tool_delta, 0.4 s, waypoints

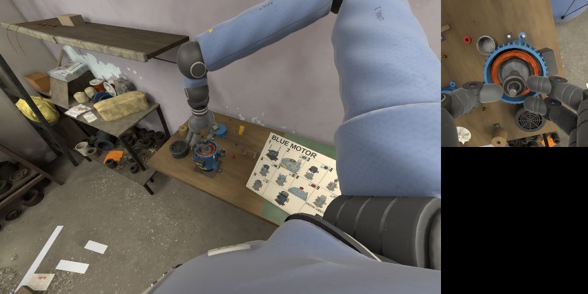R -73 513 471, 1 100 5, -74 4 -67, 28, tips 0 -26 159, 15 24 160, -15 24 160. Base. Head -20 49. Camera 712, 0 76 65, 100 0 0

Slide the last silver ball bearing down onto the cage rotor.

R500499488500500500499t500500500i500500500m500500500 B500500500 E500500
